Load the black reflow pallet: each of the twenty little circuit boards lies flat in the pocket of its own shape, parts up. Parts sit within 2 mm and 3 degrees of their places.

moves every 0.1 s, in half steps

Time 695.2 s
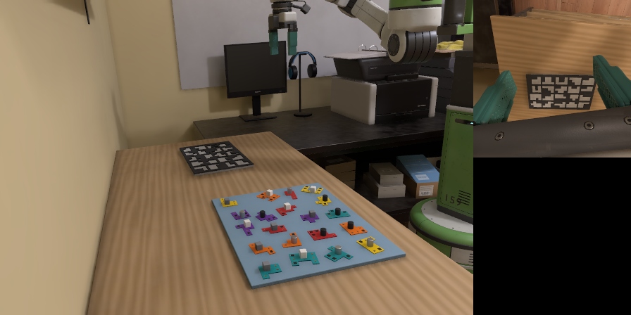C519 R537525586500600500548500412094e608484630

hold
B503501499
B510505498
B520510496
B528513494
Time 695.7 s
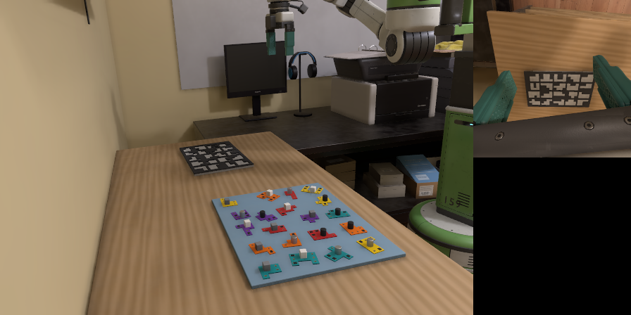C519 R533525582500600500547500412094e605484626

B533515493
B534516492
B533516492
B529513494
B521510496
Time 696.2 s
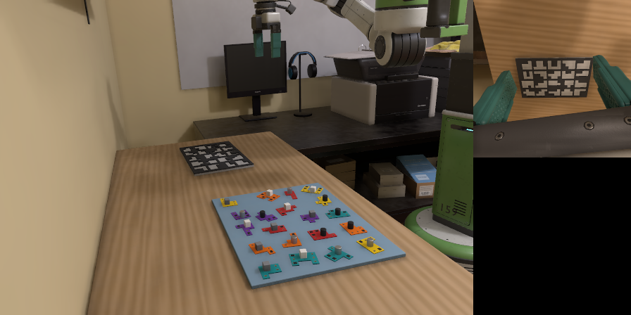C519 R521525571500600500545500411094e595484613

B512506497
hold
hold
hold
hold
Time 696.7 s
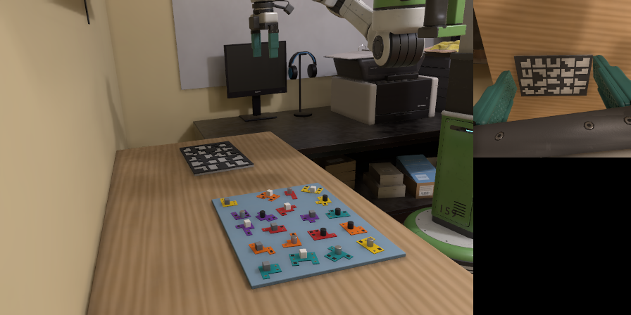C519 R520525570500600500545500411094e593484611

R494500485500498500460
R489500466500496500460
R480506440500494500460
R475514421500492500500
R474532411500490500460e433494475
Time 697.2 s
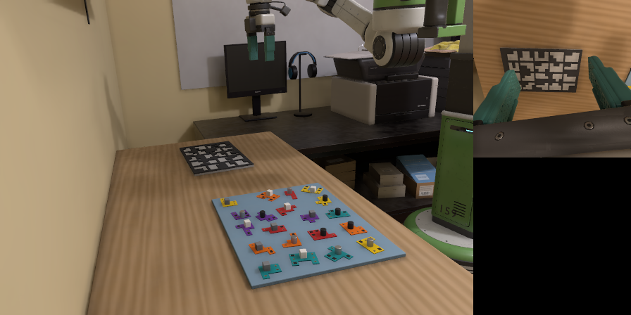C519 R516527556500600500549500413079e584483608

R477550409500490500460e431502474
R479560407500490500460e425516475
R481562408498490500460e414548480
R483562408498490502462e413554475
R485562408500490502500
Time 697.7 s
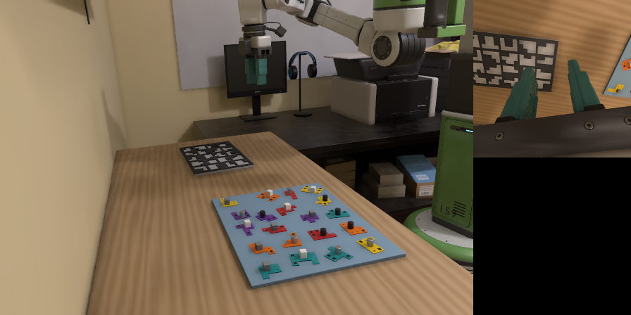C519 R510543532500600500557500418034e564490602

R489560407500490502500
R493562408500490500500
R495562408500490500500
R495560408500490500500e432524444
R499560407498488502500e435526438
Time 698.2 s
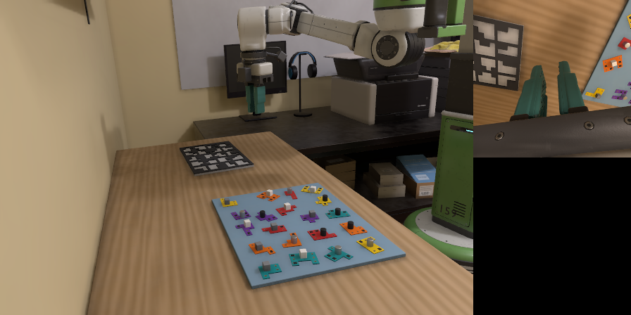C519 R509559508500600501564500423018e544496588

R501560407498488502500e438530435
R503560407500490500500
R505560408500490500500
R510560406500490500500
R512560407498490502500
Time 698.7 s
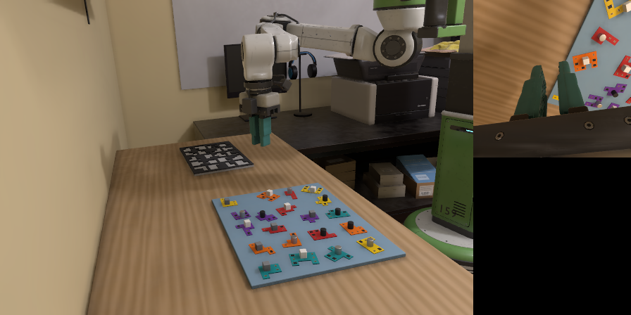C519 R510575483500600501571500430018e528506569

R513560411498490502500e460540422
R514560419498490500500e468532426
R513552437500494500500e476528437
R509540459500496502500
R505522481
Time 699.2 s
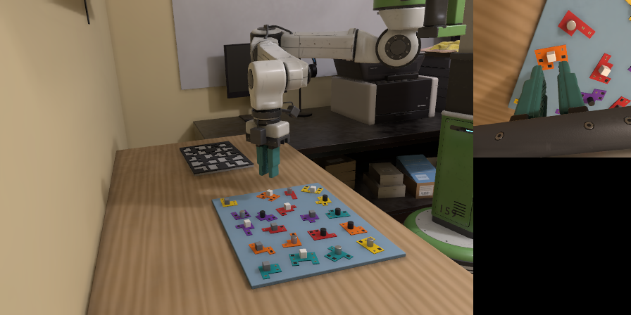C519 R513589467500600500575500434018e520514552

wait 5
R500498502
hold
R500498500
R500498500
hold
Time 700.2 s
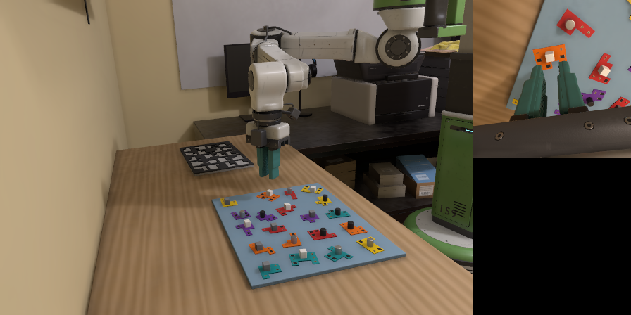C519 R513589467500600500575500434018e520515551

hold
R496528499
R494554499
R496554499500502498500
R498534500
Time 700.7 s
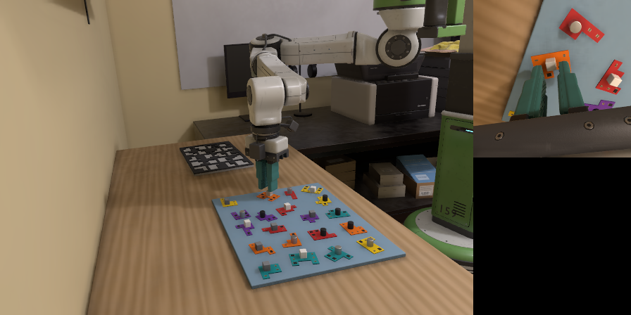C519 R512598467501600500575500434018e520521551

R500522500500500500500
R500514500
R500506500
hold
hold
R502500500500500500488
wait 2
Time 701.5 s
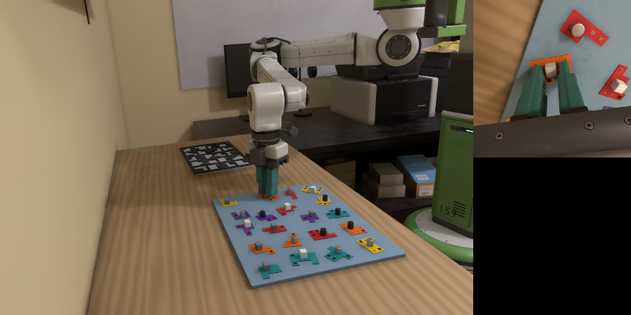C519 R512600467500600500575500434018e520523550

R500498500
hold
hold
R500488500
R500468500e500476502
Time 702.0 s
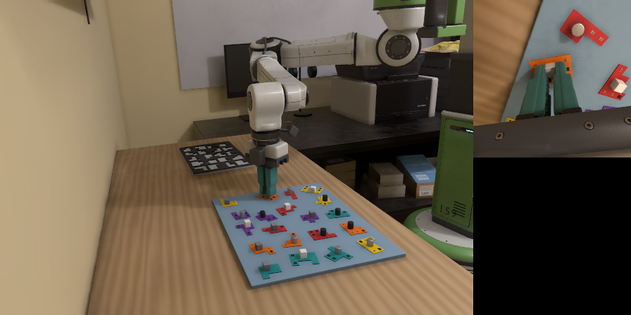C519 R512600467500600500575500434011e520523550

R496458510
R487462526500504500500
R475474551500506500500
R463482577500510500500e525480571
R456488596500512500500e532480578
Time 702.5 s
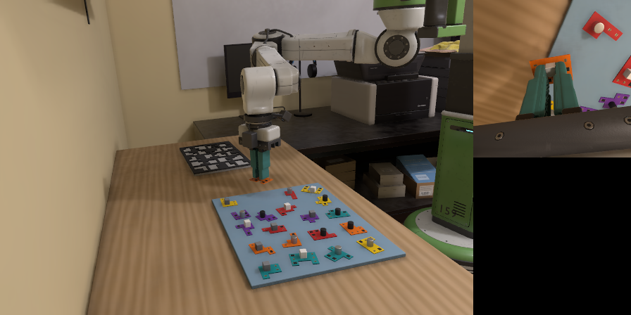C519 R507591476500600500572500431011e523516560

R453492602500514500500
R453494602500514500500
R453496602500514500500
R453496602502514500500e537492559
R453498602502516500500e537490555
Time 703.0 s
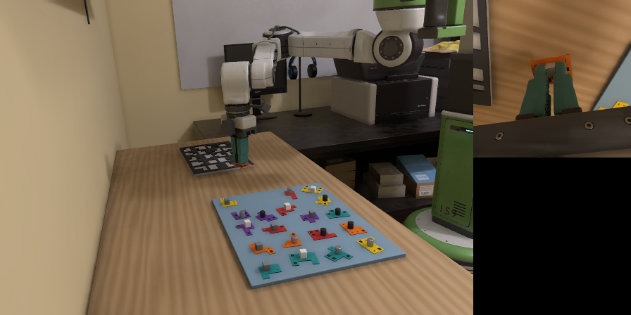C519 R495590503500600500563500422011e533515579

R453498602500514500500e536490549
R453500602500514500500
R453500602502514500500
R453500600502516500500
R453500602500516500500e524500526
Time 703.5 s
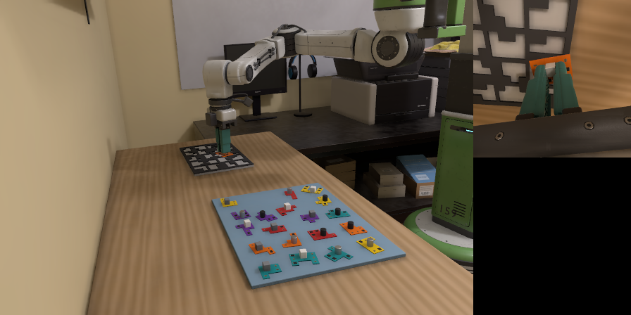C519 R483590527501600500553500415011e541515590

R453500602500514500500e521498522
R453500602502514502500e519502519
R455502600502514502500e514506514
R453504602500514500500e507508507
R453506600500514500500e502514502
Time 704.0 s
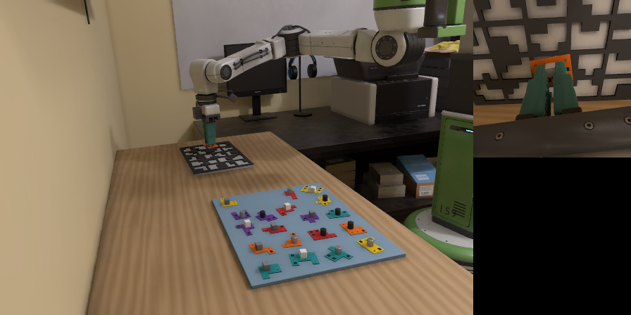C519 R471590553500600500542500409011e545515594

R453508598502514500500e495514495
R456510594502514500500e491512490
R462514579500512500500
R475520555500508502500
R487522530502504502500
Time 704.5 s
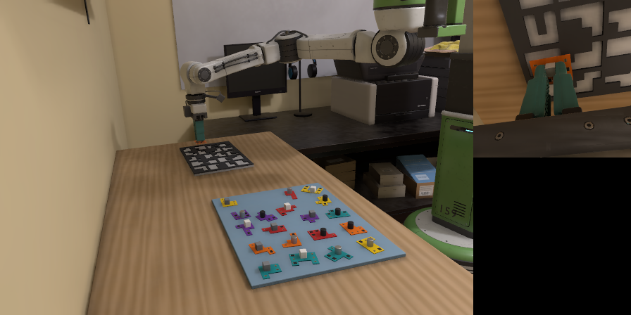C519 R460594578501600499530499405011e543520592

R494510511
hold
hold
hold
hold
R502512500
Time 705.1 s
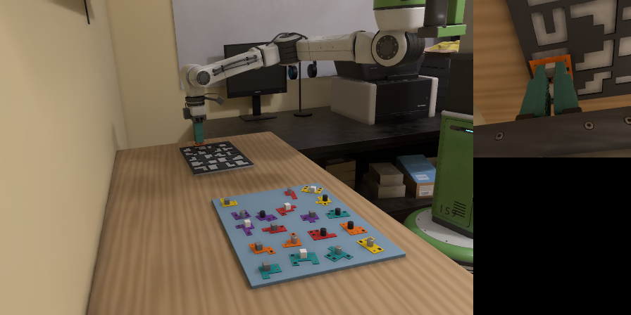C519 R459596579500600500530500404011e543521592

R506524501
R504524501
R502514500
R500506500
hold
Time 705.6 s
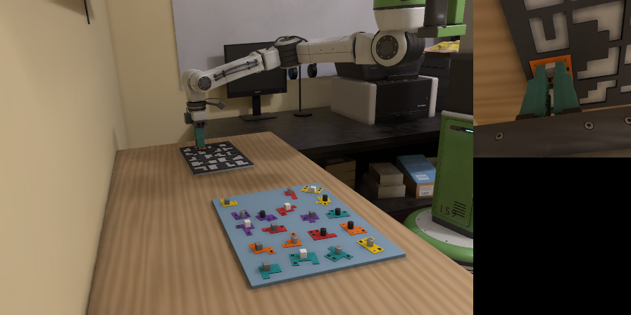C519 R460600579500600500530500404011e543524592

hold
R500500500498502500510
R500500500498502500508
R500500500500500500500
hold
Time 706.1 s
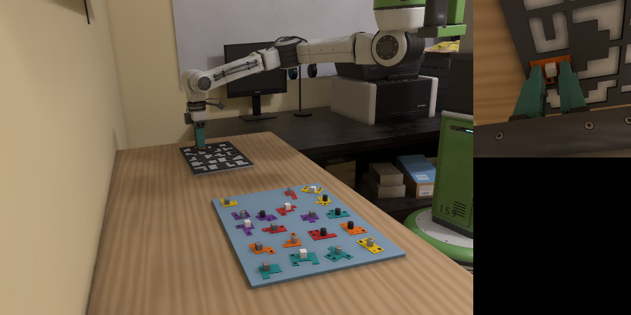C519 R460600579500600500529500404021e543524592

R500494500
R502476500
R503460496
R505458483
R508470463
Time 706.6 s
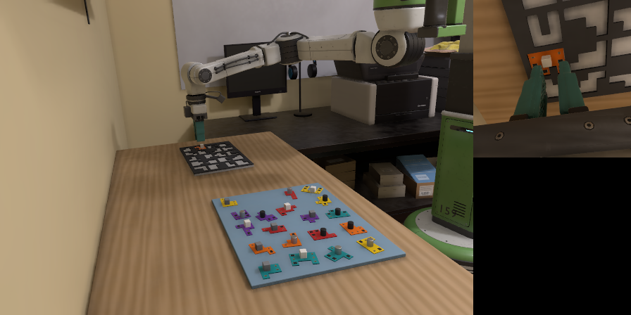C519 R460594578500600500529500404019e544521593

R514480431500502500500
R520484404e493476493
R522490390500502500500e486476486
R522494390e483482481
R524496392500502498500e480490476
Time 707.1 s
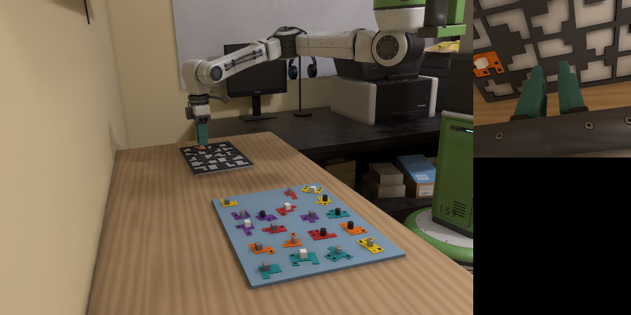C519 R465590552500600500528500404019e542516590

R524494392498504498500e478494474
R524498391e475496469
R522498390500502500500
R522500390500502500500
R522500392e467500454
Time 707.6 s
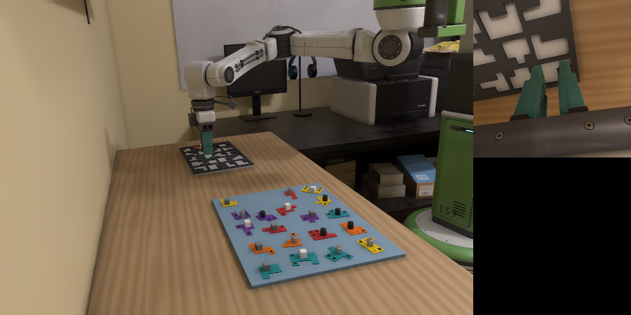C519 R471590523500600500525500403019e535515581

R524500392500502500500e468496450
R524500391500502500500e466502446
R524500391e467504442
R522500392498502500500e468504438
R522504392e469506432
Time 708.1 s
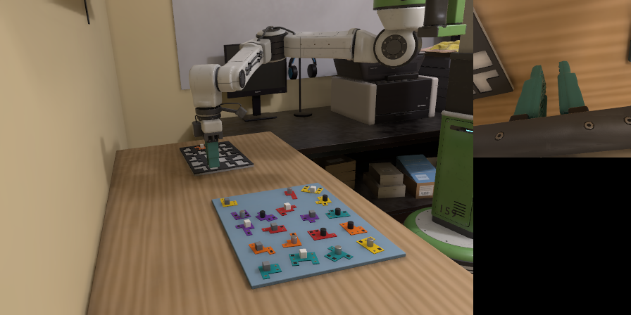C519 R477590495500600500523500403019e526515566

R522502392500504500500e470504426
R524504391e472508422
R524504392e475510419
R521510396498502500500e481510422
R520512406
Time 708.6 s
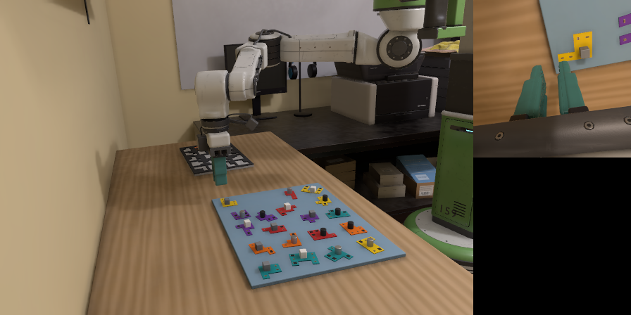C519 R483592467501600500521500402019e519517546

R516518430500502502500
R510522453
R504516478
R501506492
hold
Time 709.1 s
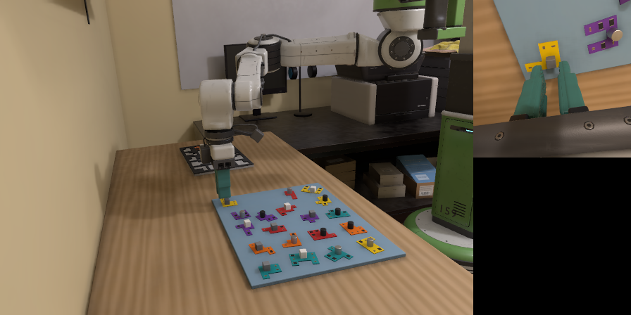C519 R485596458500600500520500402019e517521536

hold
hold
R502512500
R502524500500502500500
R500524500
R500514500500500500488
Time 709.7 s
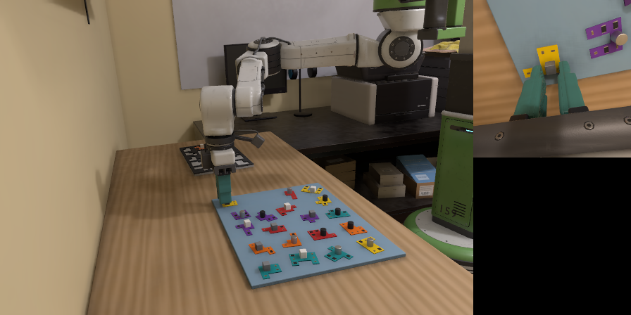C519 R485599458500600500520500402019e517523536

hold
R500502500
R500500500
hold
hold
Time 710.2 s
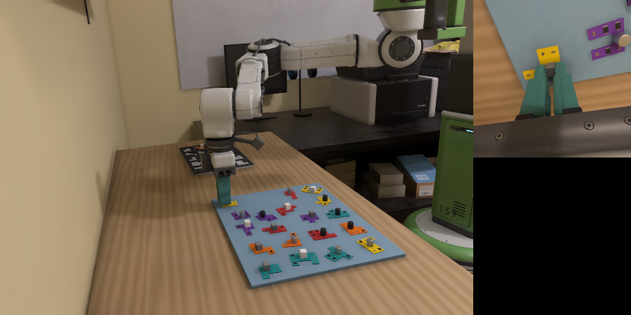C519 R485600458500600500520500402011e517524536

R500496500
R500478500
R500458502e499472504
R498456510500490500500e501472508
R495468519500478500500
